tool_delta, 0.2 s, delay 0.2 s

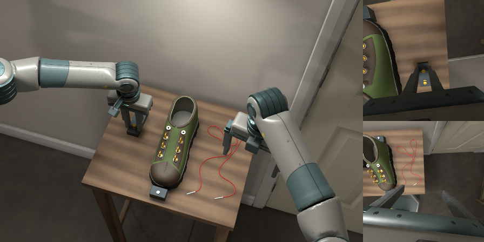R 189 1052 527, 0 100 0, 88 0 -47, 128. L -148 1242 751, 0 100 0, -95 0 30, 30. Base. Camera 1279, 1 85 53, 100 -1 0

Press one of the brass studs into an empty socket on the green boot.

R500500500500500500500 L500500500500500500470 B500500500
